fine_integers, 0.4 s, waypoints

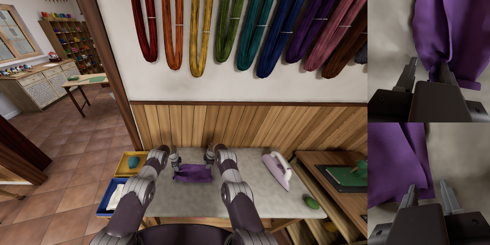R 612 -185 883, 5 7 -100, 100 0 5, 46. L 586 56 883, 1 -17 -99, -100 0 -1, 46. Base. Camera 43 12 1786, 78 0 -63, 0 -100 1
61198,-18495,88308,-22026,-22092,-1305,4600,58586,5583,88310,21304,-21373,1905,4581,0,0,0

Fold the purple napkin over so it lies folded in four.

59838,-18535,90543,-23524,-20548,-1379,4900,58612,5581,88295,21310,-21380,1913,4576,-2,2,2
